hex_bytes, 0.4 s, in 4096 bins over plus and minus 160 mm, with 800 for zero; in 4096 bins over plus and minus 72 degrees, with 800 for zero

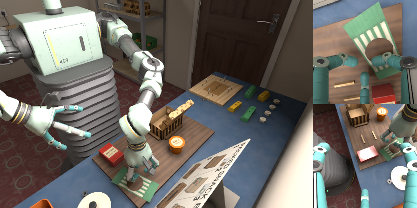R -276 456 460, 63 71 32, 7 35 -93, 142, tips 0 -82 147, 71 41 147, -71 41 147. L -66 622 408, 0 100 0, -47 0 -88, 30, tips 0 23 133, 20 -11 133, -20 -12 133. Base. Camera 657, -1 60 80, 100 1 0

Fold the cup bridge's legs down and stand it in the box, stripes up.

8008008008008008000008008008008008008008008008007FD7FD902800800800CA4800800800800800800800800800800800800
